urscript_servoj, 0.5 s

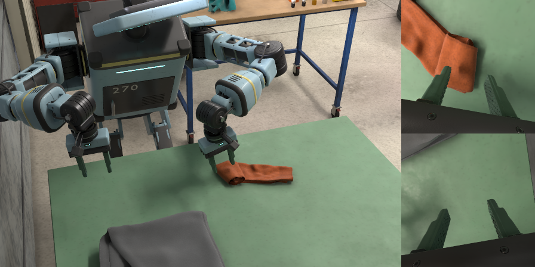R joints 129 39 -82 86 99 -99 -123, 574 -216 174, 2 11 -99, -15 -98 -11, 58. L joints 134 29 -107 95 96 -89 70, 532 177 62, -2 20 -98, 11 -97 -21, 52. Torso joints 350. Base. Camera 1702 -267 1091, -77 24 -59, 30 95 0
servoj([2.2559, 0.6818, -1.4258, 1.4973, 1.7234, -1.7203, -2.1447]) # right
rq_move(120) # right
servoj([2.3448, 0.5103, -1.8758, 1.6584, 1.6825, -1.5598, 1.2161]) # left
rq_move(135) # left
set_torso([0.350])
set_base([0.000, 0.000, 0.0000])

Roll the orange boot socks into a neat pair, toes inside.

servoj([2.2740, 0.6827, -1.4459, 1.4959, 1.7369, -1.7114, -2.1467]) # right
servoj([2.3356, 0.4871, -1.9168, 1.6489, 1.6661, -1.5333, 1.2289]) # left
set_torso([0.348])
